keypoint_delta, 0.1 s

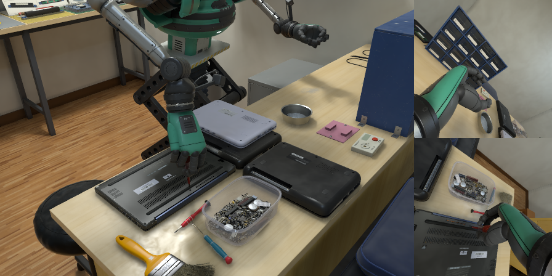R -56 492 699, -22 96 20, 42 27 -87, 10, tips 16 33 124, 24 58 125, 6 57 125, -10 44 56, -22 42 50. L 365 377 1313, -19 2 -98, -98 3 20, 42, tips 15 -18 124, 23 -75 126, 6 -75 125, -10 -40 66, -21 -39 60. Base. Camera 584, -1 51 86, 100 2 0

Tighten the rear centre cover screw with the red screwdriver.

R500501499505503493497498509t501517494i498490496m500496498r500500500l500500500 L500500500496500501505500499t500500500i500500500m500500500r500500499l500500500 B500500500
